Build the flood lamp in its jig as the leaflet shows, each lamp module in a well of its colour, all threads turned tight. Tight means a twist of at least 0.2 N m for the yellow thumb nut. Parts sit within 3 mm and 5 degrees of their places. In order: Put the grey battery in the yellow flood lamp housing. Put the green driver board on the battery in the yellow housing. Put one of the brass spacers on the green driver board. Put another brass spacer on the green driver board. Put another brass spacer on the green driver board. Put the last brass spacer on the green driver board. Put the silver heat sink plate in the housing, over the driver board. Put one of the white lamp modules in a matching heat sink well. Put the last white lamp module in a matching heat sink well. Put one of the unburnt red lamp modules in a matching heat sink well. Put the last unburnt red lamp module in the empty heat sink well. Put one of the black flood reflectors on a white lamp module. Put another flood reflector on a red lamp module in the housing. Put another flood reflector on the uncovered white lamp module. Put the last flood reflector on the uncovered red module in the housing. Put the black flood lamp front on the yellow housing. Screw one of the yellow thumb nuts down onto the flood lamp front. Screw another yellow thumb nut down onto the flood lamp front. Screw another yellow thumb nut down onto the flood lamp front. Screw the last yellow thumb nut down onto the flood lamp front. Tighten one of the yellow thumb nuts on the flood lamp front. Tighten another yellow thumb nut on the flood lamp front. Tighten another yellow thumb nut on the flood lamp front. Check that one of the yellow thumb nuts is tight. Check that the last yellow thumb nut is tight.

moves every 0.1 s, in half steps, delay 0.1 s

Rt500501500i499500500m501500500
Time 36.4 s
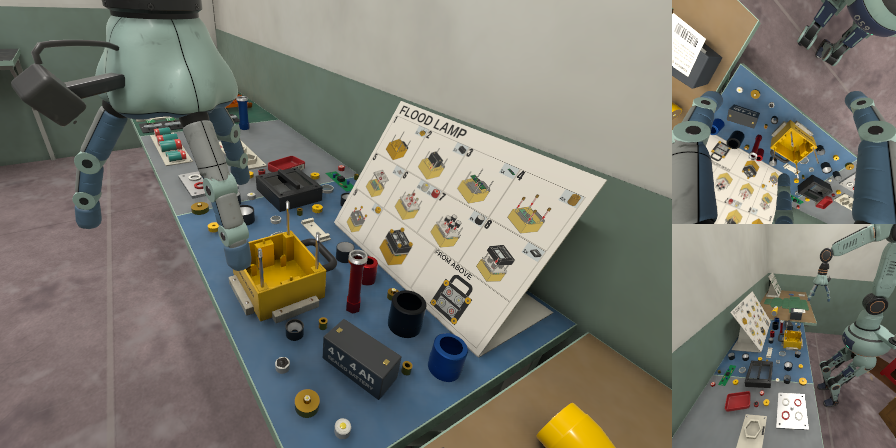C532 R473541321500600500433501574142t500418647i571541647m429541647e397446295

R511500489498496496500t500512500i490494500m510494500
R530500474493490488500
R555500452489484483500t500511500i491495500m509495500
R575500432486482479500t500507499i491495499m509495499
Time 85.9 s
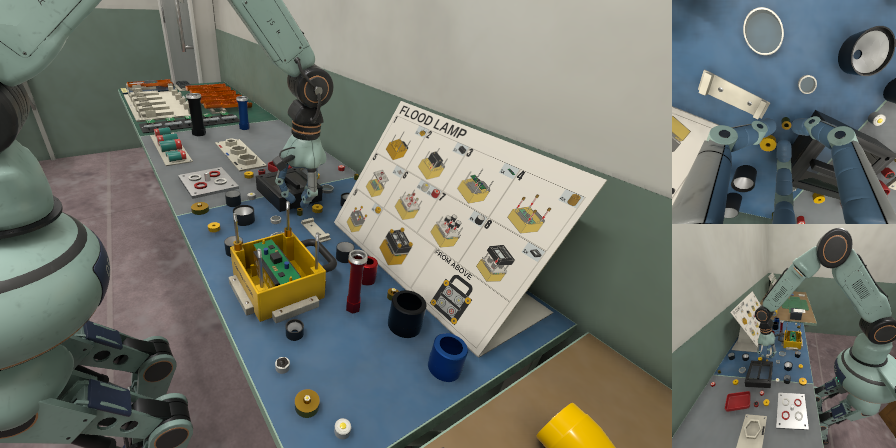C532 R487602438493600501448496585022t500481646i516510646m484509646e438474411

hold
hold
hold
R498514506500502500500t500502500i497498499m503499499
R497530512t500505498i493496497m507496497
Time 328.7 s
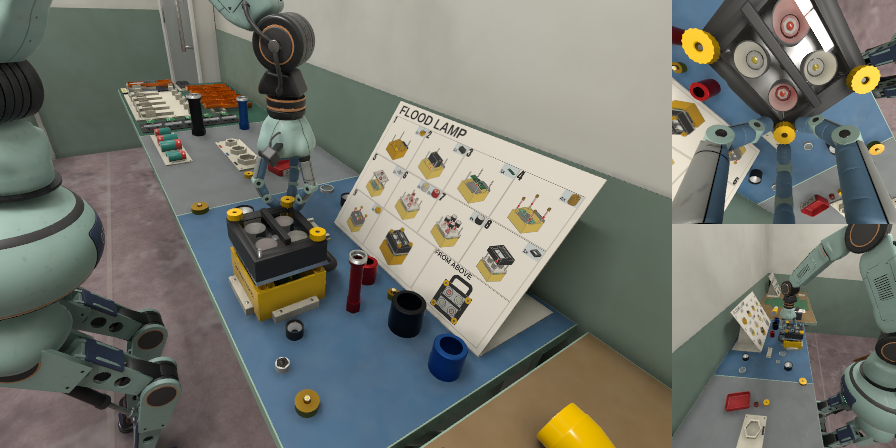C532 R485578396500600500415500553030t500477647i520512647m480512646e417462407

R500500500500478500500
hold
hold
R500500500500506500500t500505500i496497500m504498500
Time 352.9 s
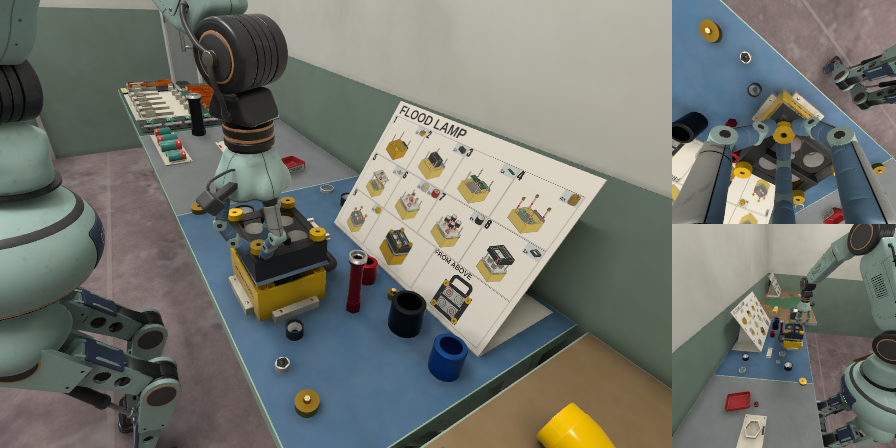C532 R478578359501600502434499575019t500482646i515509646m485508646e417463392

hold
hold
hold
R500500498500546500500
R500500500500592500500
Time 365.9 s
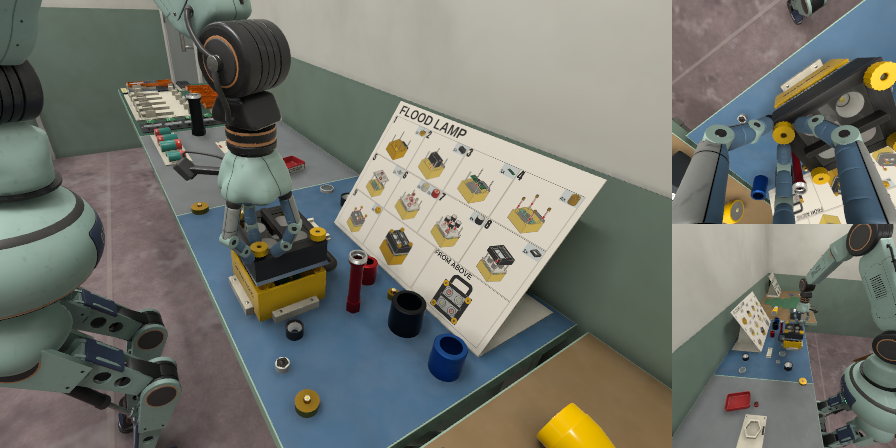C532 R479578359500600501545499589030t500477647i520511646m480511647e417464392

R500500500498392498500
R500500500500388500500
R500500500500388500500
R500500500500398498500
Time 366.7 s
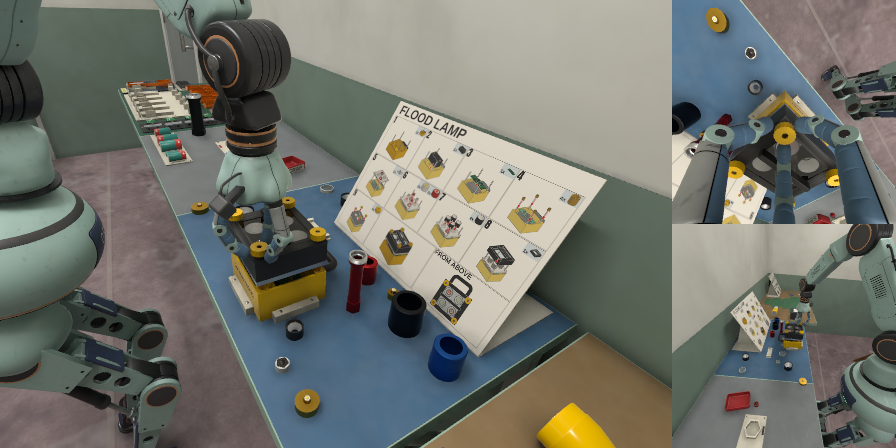C532 R479578359500600501424500566030t500477647i520511646m480511647e417464392

R500500500500506500500t500505500i496498500m504498500
R500500500500518500500
R500502500500554500500t500505500i496498500m504498500
R500502500500592502500t500501499i499499499m501499499
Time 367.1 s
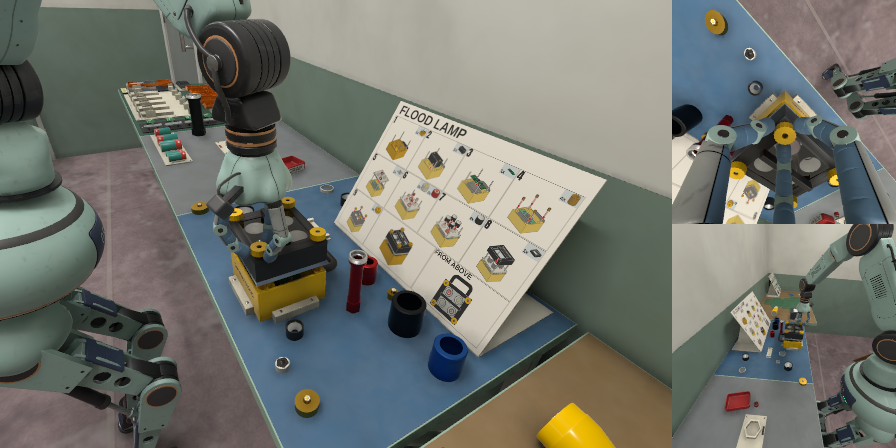C532 R479578359500600500428500570024t500481647i518510647m482510647e417464392

R500500502500608502500t500503498i495497497m504497497
R500500502500610500500t500507496i490495495m509494495
R500500500500610500500t500509496i487495494m511493495
R500498500500610502500t500509496
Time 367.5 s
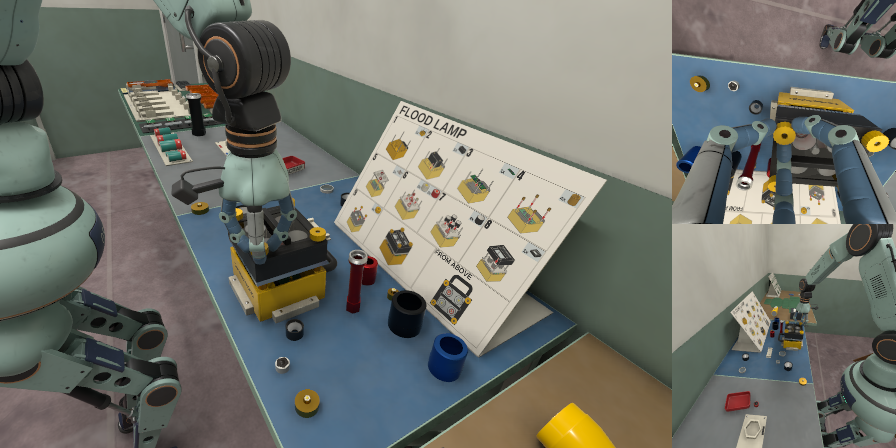C532 R479579359500600500496500600021t500482646i517508646m485509645e417464392

R500498500500610502500m509495496
R500500502500610500500
R500498502500610500500m509495495
R500498502500610502500
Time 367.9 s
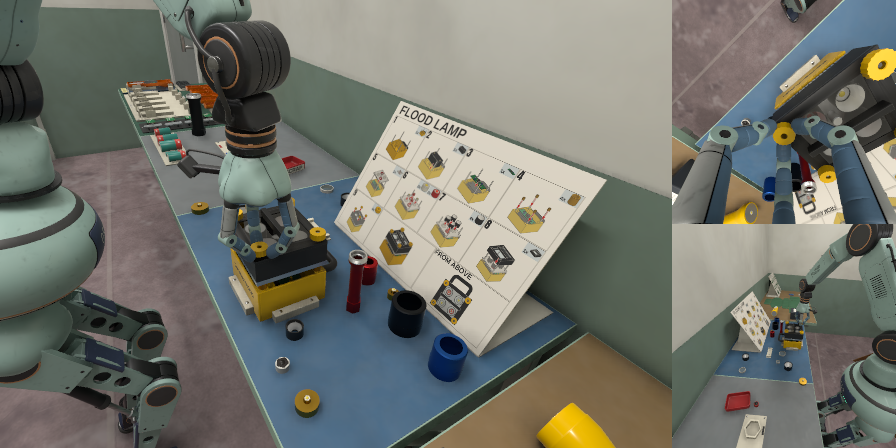C532 R479579359500600500571500570020t500482646i516508646m485508646e417464392

R502500500502610502500
R502498500500612500500
R500498502500610500500
R502498502500610500500
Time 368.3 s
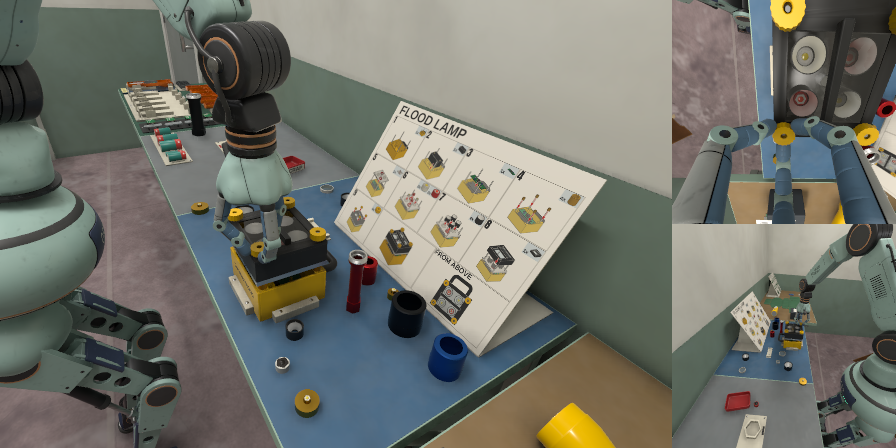C532 R479579359500600500600500494020t500482646i516509646m484508645e418464392

R502498500500612500500
R502498500500610500500i491495495m511495495
R502498500500610500500
R502498500500610500500
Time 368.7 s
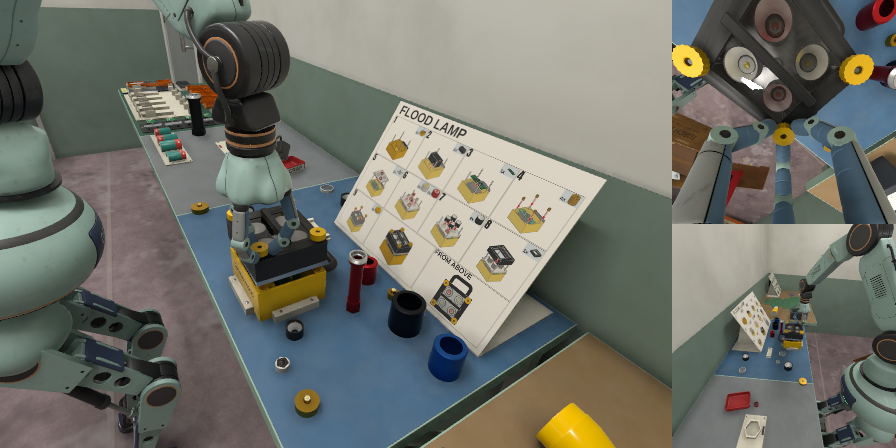C532 R479579359500600500563500422020t500482646i515509646m484508646e417464392

R502498502500610500500
R502498502500610500500
R502498500502610500500
R502498500500610500500
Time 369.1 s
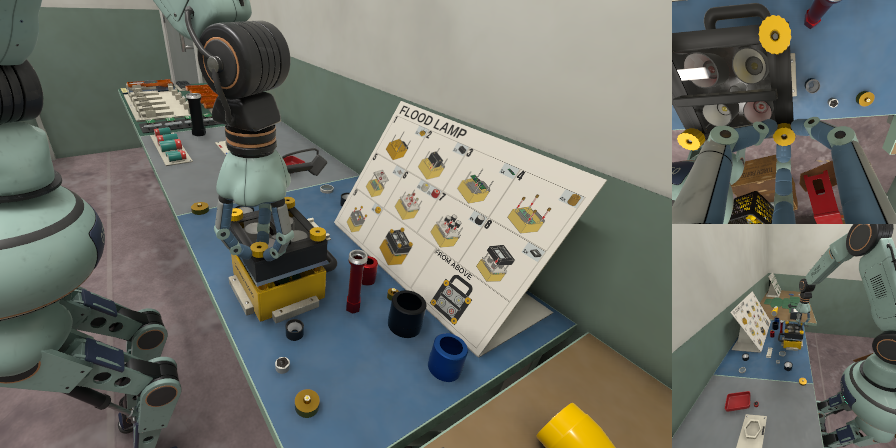C532 R479579359500600500484500401020t500483646i515509646m484509646e417464392

R502498500500612500500
R502498500500610500500
R502498500500612502500i490493495
R500498500500610502500
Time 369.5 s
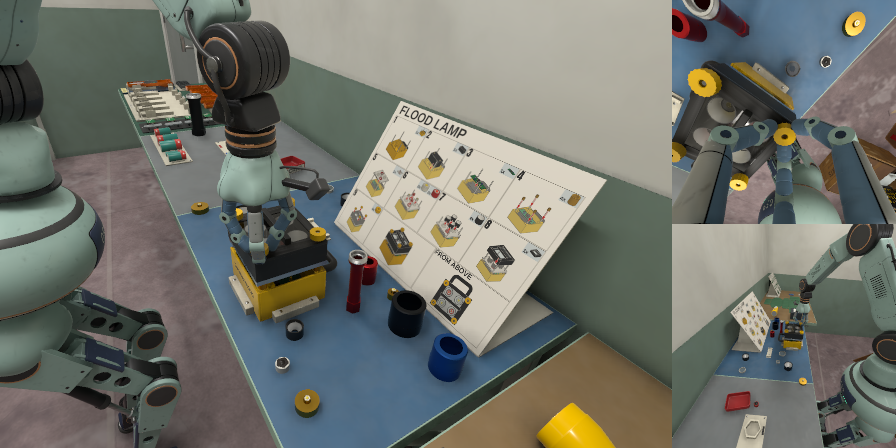C532 R479579359500600500416500446020t500483646i516509646m484509646e417464392

R500498500500610500500
R500498500500602500500
R500498500500564500500
hold
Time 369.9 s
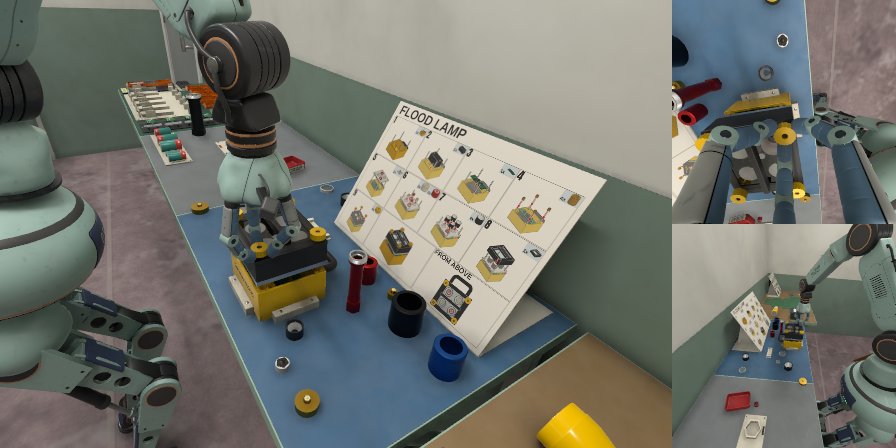C532 R479579359500600501403500524020t500483646i517509646m485509646e417464392

Rt500506498i490496496m507494496
R500498500500500500500t500505498i492497497m505495497
hold
hold
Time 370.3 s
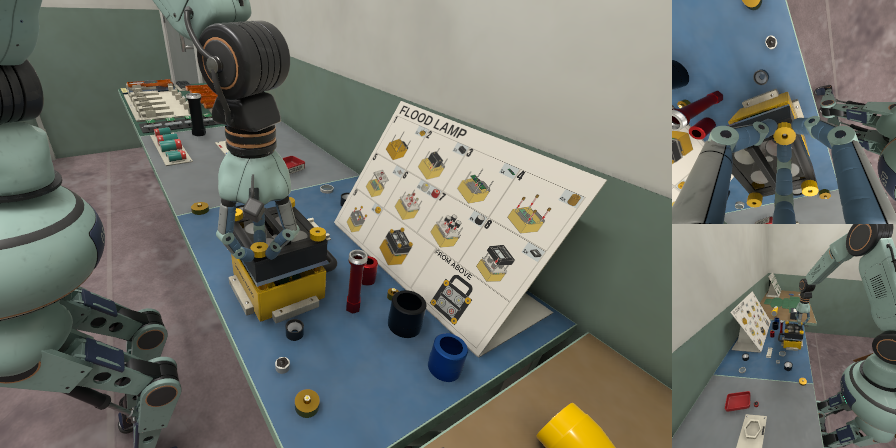C532 R479579359500600500406500533020t500482646i517509646m485509646e417464392

hold
R500498500500494500500t500504498i494497497m505497497
R500498500500482500500t500501499i498499499m502499499
R500498500500446500500t500499500i501500500m499501500
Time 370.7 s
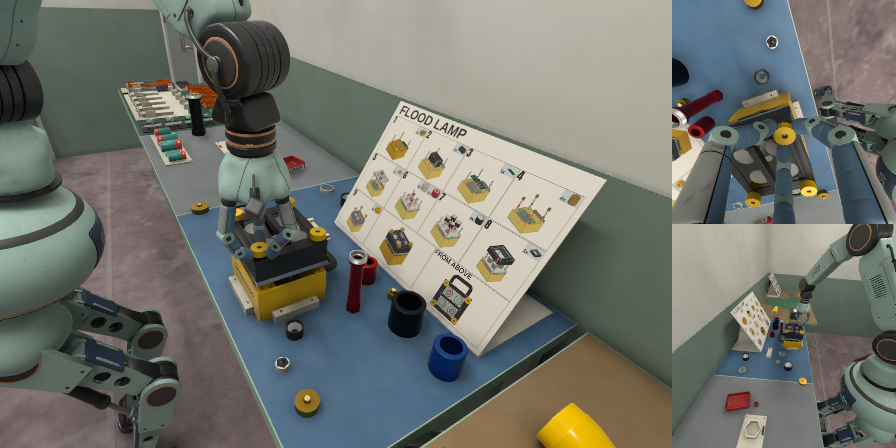C532 R479579359500600500404500530021t500482646i516509646m484509646e417464392

R500498500500410500500t500497500i503501500m497502500
R500498500500394498500m498502500
R500500500500390498500
R500500500500388498500t500498500
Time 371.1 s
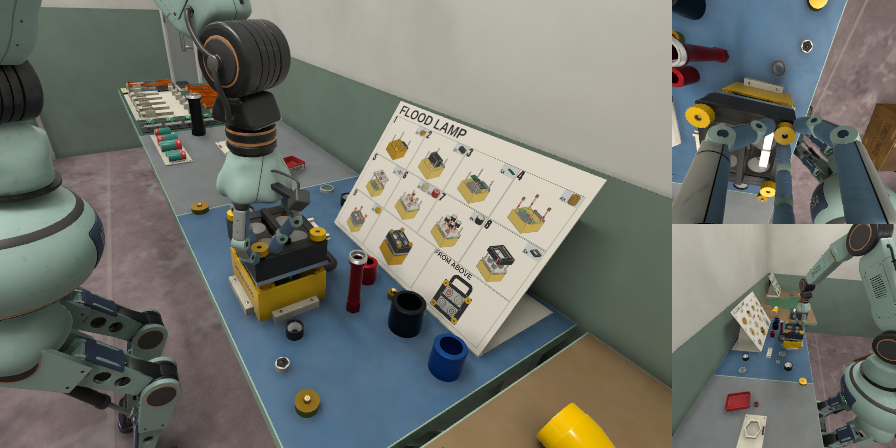C532 R479578359500600500407500464026t500480646i519511646m482510646e417464392

R500500500500388500500
R500500500500388500500i501501500m499501500
R500500500500390498500
R500500500500390498500t500499501m499501501
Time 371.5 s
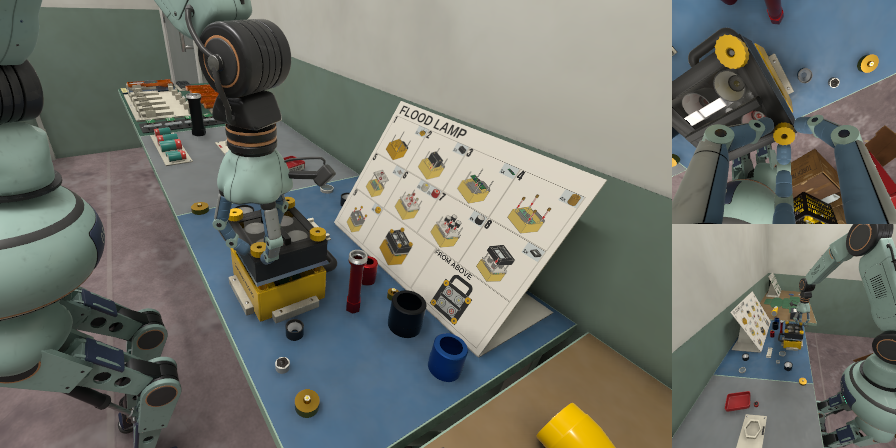C532 R479578359500600500464500407028t500478646i519511646m481511646e417464392

R500500500500390500500
R500500500500390500500
R500500500500390498500
R500500500500392498500
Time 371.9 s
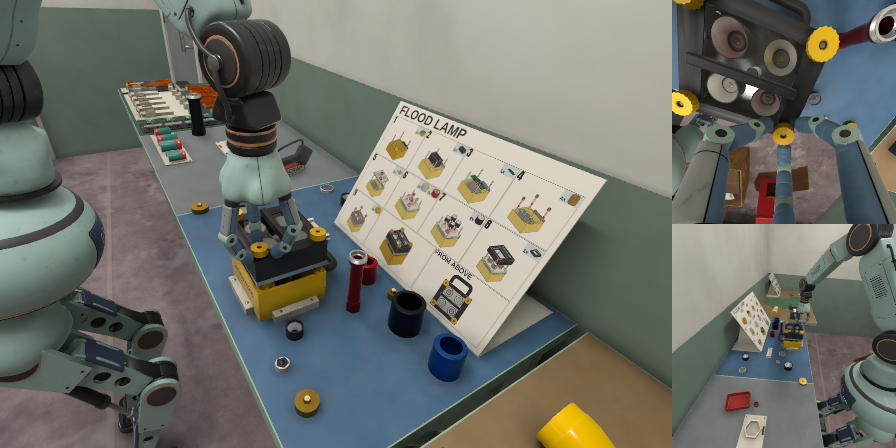C532 R479578359500600500546500411030t500477647i520512646m480512647e417464392

R500500500500390500500
R500500500500390500500
R500500500500392500500
R500500500500392498500
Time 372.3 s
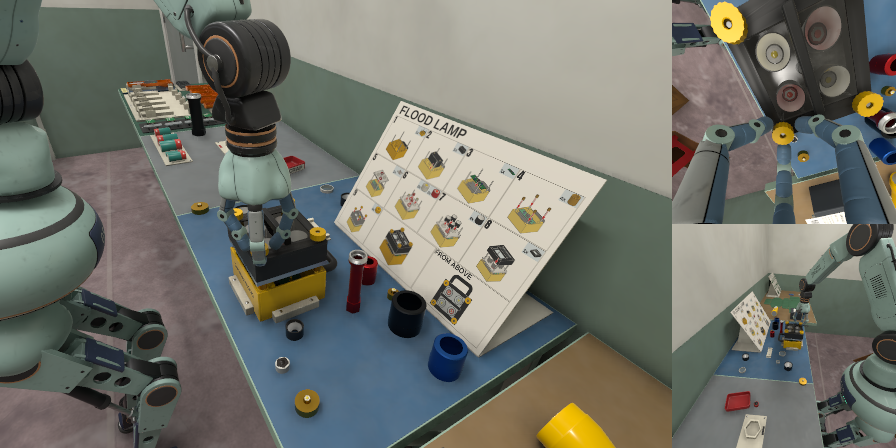C532 R479578359500600501597500474030t500477647i520512646m480512647e417464392

R500500500500390498500
R500500500500388500500
R500500500500390500500
R500500500500390498500
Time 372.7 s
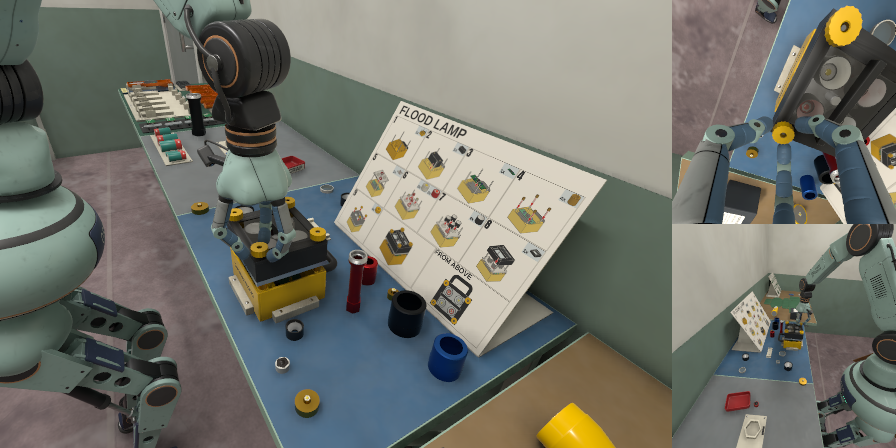C532 R479578359500600501584500554030t500477647i520512646m480512647e417464392

R500500500500390498500
R500500500498392498500
R500500500498388498500
R500500500500388500500
